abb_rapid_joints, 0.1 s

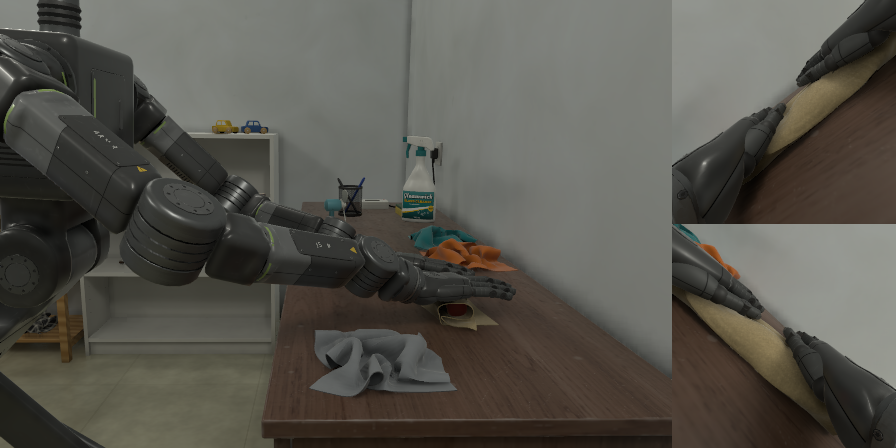R joints 58 27 -75 66 11 -19 57, 678 -112 772, 42 16 -89, 83 33 45, 29, tips 56 104 74, 27 143 97, 4 153 102, -18 145 98, -40 123 85. L joints 46 15 -61 69 -12 -38 68, 653 37 760, 46 -12 -88, -88 12 -47, 31, tips 58 -103 74, 27 -144 97, 4 -153 102, -17 -145 97, -40 -123 85. Torso joints 276. Base. Camera 429 -964 1108, 5 98 -18, 100 -4 1
T_ROB_R: MoveAbsJ [57.7,27.1,-75.0,65.6,10.7,-19.4,57.1], vmax, fine, tool0;
T_ROB_R: g_MoveTo 29.1;
T_ROB_R: Set_thumb [56.2,104.0,73.9];
T_ROB_R: Set_index [26.7,143.5,97.0];
T_ROB_R: Set_middle [3.8,152.9,101.7];
T_ROB_R: Set_ring [-18.0,145.0,97.7];
T_ROB_R: Set_little [-39.8,122.6,85.3];
T_ROB_L: MoveAbsJ [45.9,14.6,-60.8,69.1,-12.1,-37.8,68.1], vmax, fine, tool0;
T_ROB_L: g_MoveTo 30.5;
T_ROB_L: Set_thumb [58.2,-103.0,74.1];
T_ROB_L: Set_index [26.9,-143.9,96.7];
T_ROB_L: Set_middle [4.2,-153.2,102.1];
T_ROB_L: Set_ring [-17.1,-145.0,97.2];
T_ROB_L: Set_little [-39.9,-122.6,84.9];
Set_torso [276.1];
Set_base [0.0,0.0,0.0];

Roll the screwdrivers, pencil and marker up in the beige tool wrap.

T_ROB_R: MoveAbsJ [57.7,27.1,-75.0,65.4,10.7,-19.3,57.1], vmax, fine, tool0;
T_ROB_R: g_MoveTo 30.0;
T_ROB_R: Set_thumb [56.2,103.0,73.9];
T_ROB_R: Set_index [26.8,143.6,96.9];
T_ROB_R: Set_middle [3.9,152.9,101.7];
T_ROB_R: Set_ring [-18.1,145.1,97.6];
T_ROB_R: Set_little [-39.8,122.7,85.2];
T_ROB_L: MoveAbsJ [45.5,14.4,-60.8,68.5,-13.1,-37.6,68.4], vmax, fine, tool0;
T_ROB_L: Set_thumb [56.5,-103.4,75.1];
T_ROB_L: Set_index [27.0,-143.9,96.7];
T_ROB_L: Set_middle [4.2,-152.7,102.4];
T_ROB_L: Set_ring [-17.2,-144.9,97.4];
